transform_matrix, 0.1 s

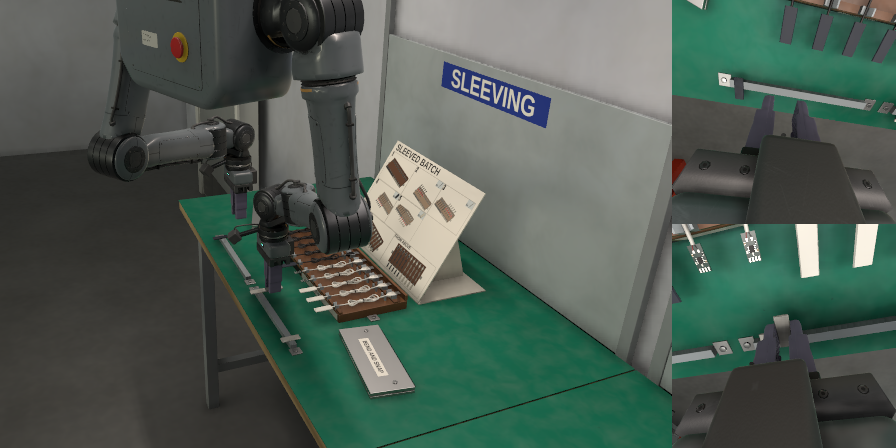R 180 37 40, 0 0 -100, -35 -94 0, 15. L 272 287 116, 0 0 -100, -34 -94 0, 23. Base. Camera -681 -1003 809, 65 64 -41, 71 -70 4
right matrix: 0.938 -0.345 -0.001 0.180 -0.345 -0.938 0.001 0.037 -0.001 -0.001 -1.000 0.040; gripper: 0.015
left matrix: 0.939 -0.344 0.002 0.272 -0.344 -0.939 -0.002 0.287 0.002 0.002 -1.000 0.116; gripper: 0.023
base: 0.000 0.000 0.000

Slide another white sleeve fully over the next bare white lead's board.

right matrix: 0.939 -0.344 -0.001 0.210 -0.344 -0.939 0.000 0.036 -0.001 0.000 -1.000 0.041; gripper: 0.000
left matrix: 0.939 -0.344 0.002 0.272 -0.344 -0.939 -0.002 0.287 0.002 0.001 -1.000 0.116
